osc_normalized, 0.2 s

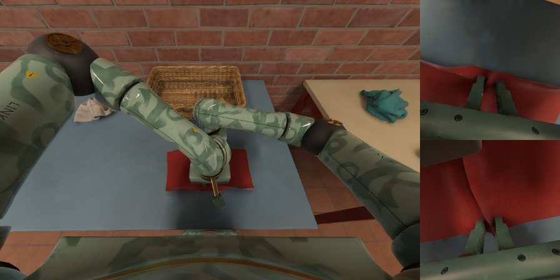R 437 2 14, 0 0 -100, -2 100 0, 20. L 308 1 14, -1 0 -100, -1 100 0, 22. Base. Head 0 56. Camera 163 0 497, 56 0 -83, 0 -100 0

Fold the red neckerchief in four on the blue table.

[0.005, 0.003, 0.000, 0.001, -0.003, 0.003, 0.56, -0.005, 0.000, 0.000, 0.001, -0.007, -0.002, 0.63, 0.000, 0.000, 0.000, 0.000, 0.000]
